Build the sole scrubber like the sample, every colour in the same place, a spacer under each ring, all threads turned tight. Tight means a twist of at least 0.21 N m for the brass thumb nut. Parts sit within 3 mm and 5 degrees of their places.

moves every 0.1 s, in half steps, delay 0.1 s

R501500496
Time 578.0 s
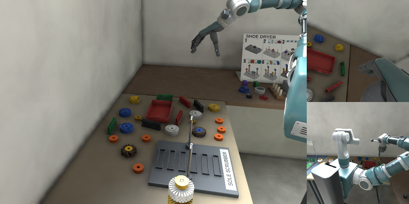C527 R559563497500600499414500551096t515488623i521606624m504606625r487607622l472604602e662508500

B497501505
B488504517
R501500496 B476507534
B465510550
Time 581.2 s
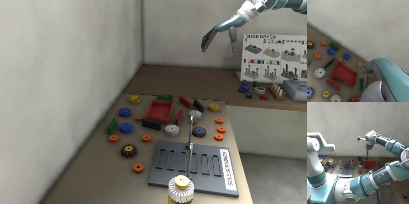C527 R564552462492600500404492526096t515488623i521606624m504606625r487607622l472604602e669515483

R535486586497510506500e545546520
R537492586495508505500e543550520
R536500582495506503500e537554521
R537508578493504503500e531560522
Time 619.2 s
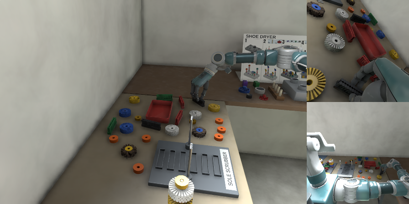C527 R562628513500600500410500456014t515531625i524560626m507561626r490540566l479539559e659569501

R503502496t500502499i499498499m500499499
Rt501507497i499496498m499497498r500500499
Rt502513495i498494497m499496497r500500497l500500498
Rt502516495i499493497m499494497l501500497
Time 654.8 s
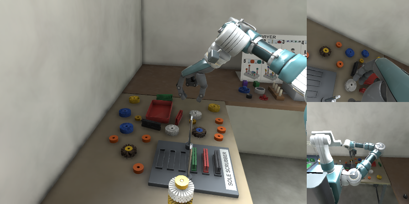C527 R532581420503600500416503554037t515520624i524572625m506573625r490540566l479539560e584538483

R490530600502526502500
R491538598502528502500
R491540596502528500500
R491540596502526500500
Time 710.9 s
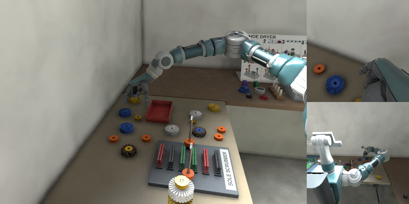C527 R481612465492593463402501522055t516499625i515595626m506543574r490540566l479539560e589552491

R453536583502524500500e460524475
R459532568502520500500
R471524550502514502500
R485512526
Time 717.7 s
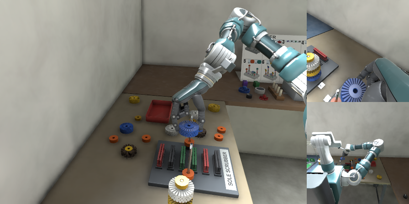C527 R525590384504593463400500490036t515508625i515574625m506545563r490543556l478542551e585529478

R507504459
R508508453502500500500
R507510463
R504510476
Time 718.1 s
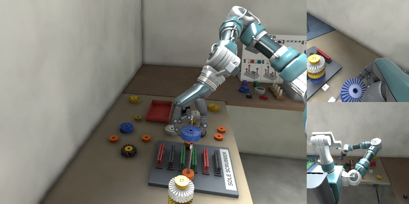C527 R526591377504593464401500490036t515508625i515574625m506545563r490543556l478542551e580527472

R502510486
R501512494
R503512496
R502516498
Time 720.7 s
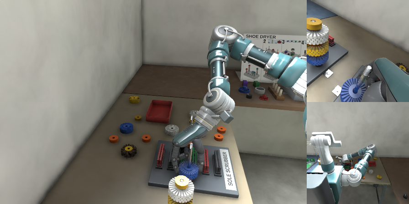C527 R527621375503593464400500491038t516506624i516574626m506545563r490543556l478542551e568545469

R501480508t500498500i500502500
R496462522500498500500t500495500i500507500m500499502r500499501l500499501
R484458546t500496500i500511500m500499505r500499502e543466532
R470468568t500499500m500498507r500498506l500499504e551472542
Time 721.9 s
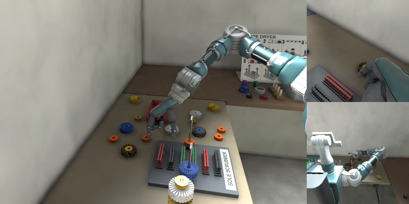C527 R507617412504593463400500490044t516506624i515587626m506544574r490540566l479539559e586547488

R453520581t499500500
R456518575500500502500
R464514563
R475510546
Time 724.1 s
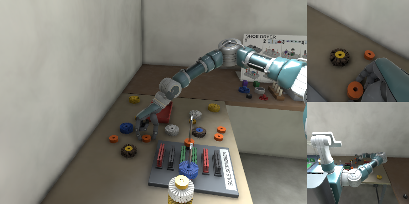C527 R494633431504593463401500489025t515518624i515572626m506544574r490540566l479539560e585560490

Rt500504500i500493500
Rt500505500i500493500
Ri501494498
Rt501509498i502490497m500500498r500500498l500501498
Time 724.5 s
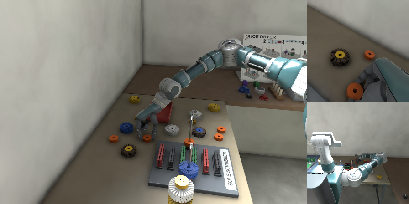C527 R494634431504593463401500489019t515521625i515566627m507544574r490540566l479539560e585560490

R502496498t501514497i502487496m500500497r500500497l501500497
R503476494m500500497r500500497l501500497
R508452489t501515497i502486496m500500497r500500497l501500497
R520438469m500500497r500500497e512462502
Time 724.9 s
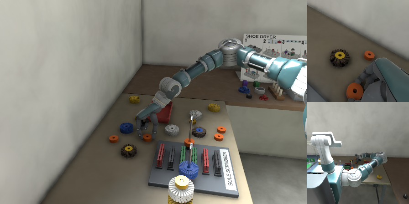C527 R494632431504593463401500489018t515521624i515565626m507544571r490540563l479539557e585560490

R533432449m500500497r500500497l500500498e511452498
R543436432t502515497m500500497r500500497l500500498e507450493
R548442427
R548448425m500500497r500501497l500501498
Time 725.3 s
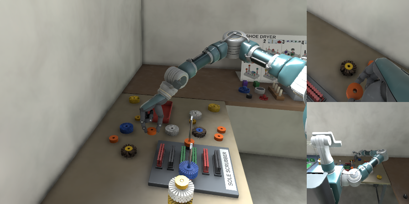C527 R500618422504593463401500489018t515522624i515565626m507544567r490540560l479539554e587551490

R550450424
R550450424m500500497
R551450422m500501498r499501499l500501499e494458479
R551452422
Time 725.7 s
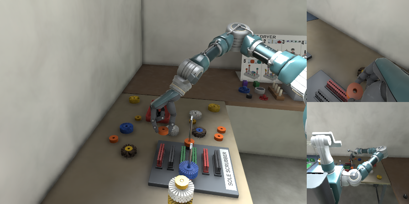C527 R510607407504593463401500489018t515522624i515565626m507544564r490541557l479540552e588543487

R551452422
R548452425r500502499l500501499
R545454429
R539464440e492462468
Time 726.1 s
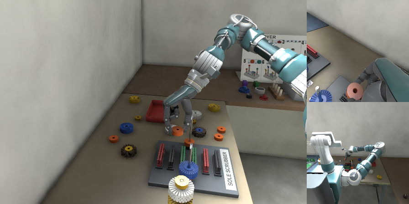C527 R522595389504593463401500489018t515522624i515565626m507545563r490543556l478542551e585532480

R530474455
R517486475500500500500
hold
hold
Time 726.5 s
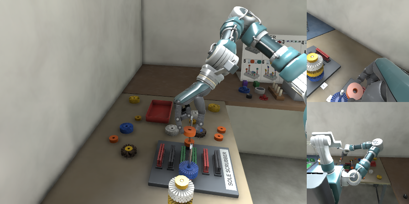C527 R527590381504593463401500490018t515522624i515565626m507545563r490543556l478542550e584528476

hold
R503502484
R503502470500500498500
R504506466
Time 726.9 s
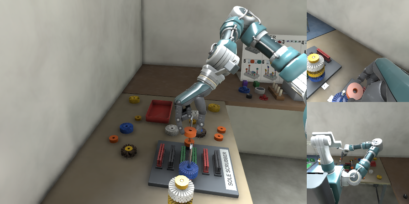C527 R527590379504593463401501489018t515522624i515565626m507545563r490543556l478542550e582528474

R503510474500500498500
R503512484
R502512490
R503514494
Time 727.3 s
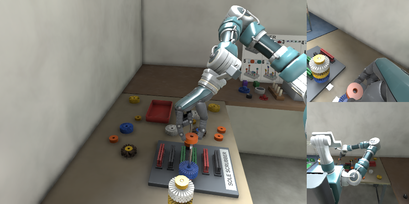C527 R527592375505593463401502489018t515522624i515565626m507545563r490543556l478542550e580527471

R503514496
R502516498
R502522498
R502530498e493504495
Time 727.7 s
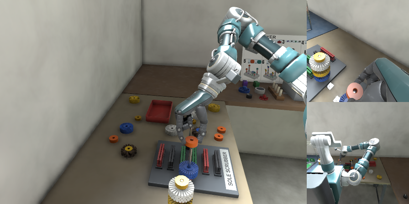C527 R527595375505593463401501489018t515522624i515565626m507545563r490543556l478542550e578529471

R500536498e489508494
R501550496502500500500
R502566498
R502566498
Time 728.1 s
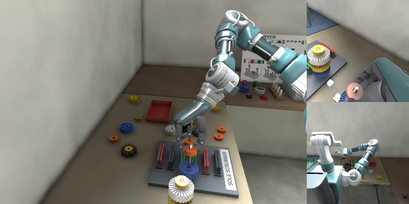C527 R527606375506593463401502489018t515521624i515565626m507545563r490543556l478542550e574534470

R502552498
R500538498
R500526498
R502520498e496506497
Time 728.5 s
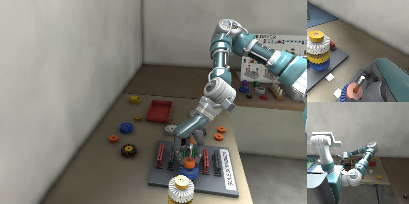C527 R527614375506593463401502489018t515521624i515565626m507545563r490543556l478542550e571539470

R502516498
hold
R500502498
R500502498
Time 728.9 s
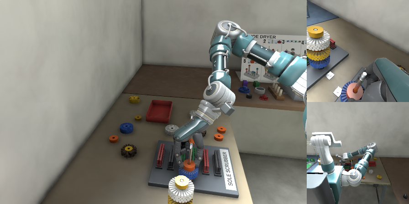C527 R527616375506593463401502489018t515521624i515565626m507545563r490543556l478542550e571540470

hold
Rt502511498i501490497
R500502498500502500500t500504499i500497499
Rt500499500i500501500
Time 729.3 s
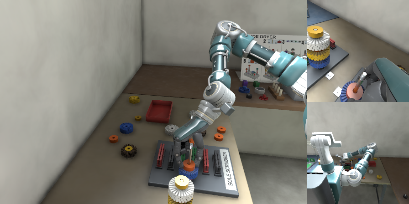C527 R527616375505593463401502490019t515521625i515565625m507545563r490543556l478542550e571540470

R502500498i500502500
R502496502500502500500t500499500i500502500
R495482517500504500500t500498500i500502500
R490464535500508500500t500495500i500507500m500500502r500499501l500499501
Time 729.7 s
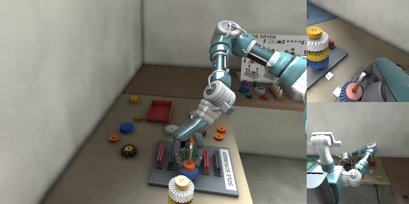C527 R527614376505593463400502492023t515518625i515567626m507545563r490543556l478542550e572540471

R484446556500514500500t500489500i500513500m500499505r500499502l501497503
R481436570500518500500t500487500i500517500m500498507r500498506l500499504e560464541
R475438581500520500500t500485500i500517500m500499507r500499504l501498504e564470542
R472446586502520500500t500486500i500515500m499500506r500499507l501499505e561484543
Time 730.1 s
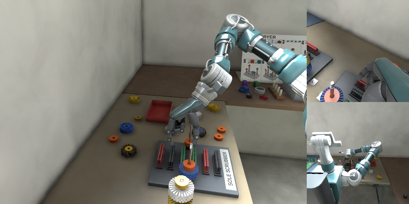C527 R522602391500593462400502504045t515504625i515586626m507543570r490541561l478540555e584534479

R471460594502520500500t500492500l501499504e557498543
R470472598500520500500t500499500r500499503e553508542
R470486600500522500500m500500501r500500502l500500502e548516539
R468496600502522500500r500500501e541520534
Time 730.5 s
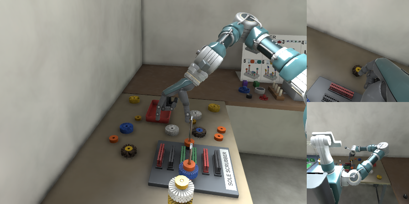C527 R515595412494593463402502519056t515498625i515595626m506544574r490540565l479539559e595535488

R468502600502520500500e537522531
R468508602500520500500e531534530
R470508602500520500500e527542529
R468510602502520500500e522534522
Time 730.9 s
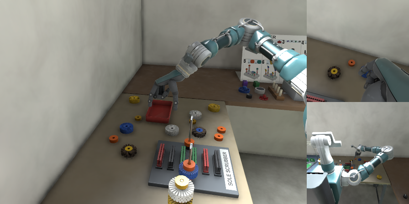C527 R508596431490593464405502532055t515498625i515595626m506543574r490540566l479539560e600539493

R468508602502522502500e520522516
R468508600502522502500e514516511
R470508600500520500500e511512508
R468512602500520500500
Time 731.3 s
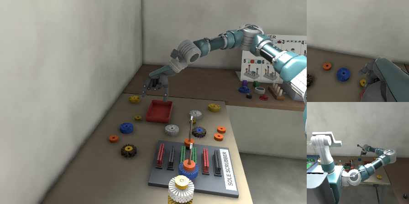C527 R500598456484593467412502547055t515498625i515595626m506543574r490540566l479539560e605546497

R468514602502522502500
R468520598502522502500e495526505
R469524596502520500500
R470532598500520500500
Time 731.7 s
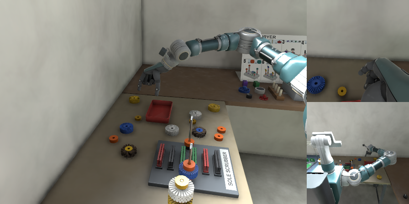C527 R493601475479593469419501559056t515498625i515595626m506543574r490540566l479539560e605549498

R471536596500520502500
R471542594502522502500
R470544590502522500500
R470546588502522500500e460518485
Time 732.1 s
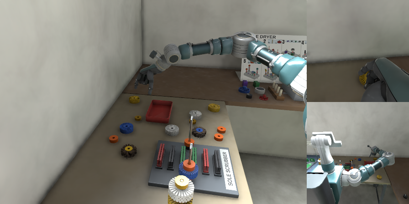C527 R486611499474593473430501571056t515498625i515595626m506543574r490540566l479539560e599555497

R472546588502520502500e456518482
R472544586502520502500
R477536571502514502500
R483528550502510500500
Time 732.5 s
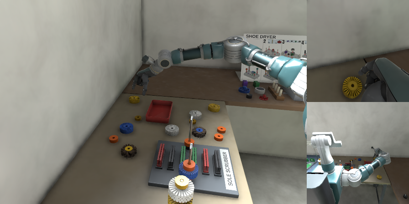C527 R480619516471593477439501579056t515498625i515595626m506543574r490540566l479539560e592558494

R493514525
R499504508
R500498498500500502500
hold
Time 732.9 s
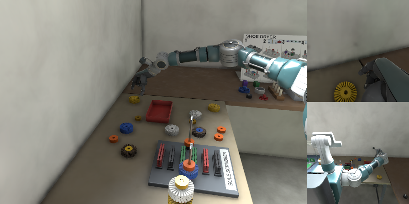C527 R478622521470593478442500581056t515498625i515595626m506543574r490540566l479539560e587562492

R503500496
R501502496t500501500i500499500
R494512491t500503500i500497500
R486524485
R486536485t500503500i500497500
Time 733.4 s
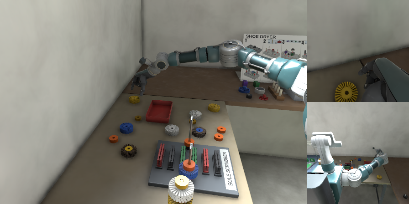C527 R477623520470593478441500581052t515500625i515593626m506543574r490540566l479539560e586563490

R490538490502500500500t500502500i500497500
R495534493t500502500i500497500
R499526496t500502500i500497500
R503518496t500502500i500497500
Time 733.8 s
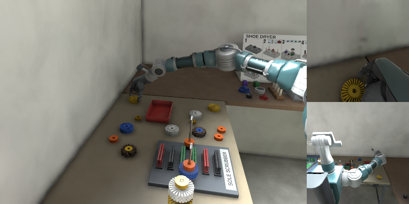C527 R475631519470593478441500581048t515503625i515589626m506543574r490540566l479539560e583567489

R503510496t500502500i500497500
Rt500502500i500497500
Rt500502500i500497500
Rt500502500i500497500
